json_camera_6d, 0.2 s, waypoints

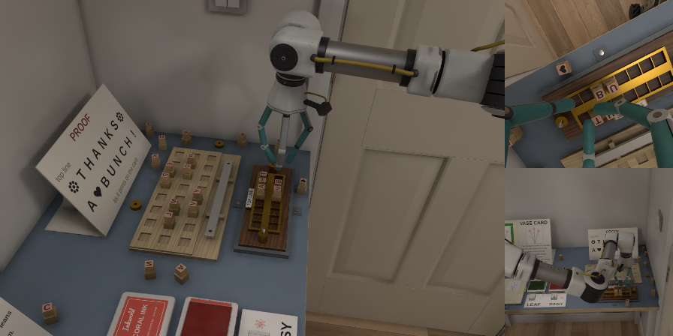R 59 -15 953, -8 77 63, -90 22 -38, 23, tips 0 -27 199, 12 6 199, -11 6 199. Base. Camera 691, 5 -77 -64
{"arm": {"position": [0.059, -0.015, 0.953], "rotation": [0.432, 0.595, -0.678, -0.898, 0.219, -0.381], "gripper": 0.023, "thumb": [0.000, -0.027, 0.199], "index": [0.012, 0.006, 0.199], "middle": [-0.011, 0.006, 0.199]}, "base": [0.000, 0.000, 0.000]}

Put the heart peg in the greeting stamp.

{"arm": {"position": [0.096, -0.010, 0.952], "rotation": [0.820, 0.399, -0.411, -0.570, 0.492, -0.658], "gripper": 0.023, "thumb": [0.000, -0.027, 0.199], "index": [0.012, 0.007, 0.199], "middle": [-0.011, 0.006, 0.200]}, "base": [0.000, 0.000, 0.000]}
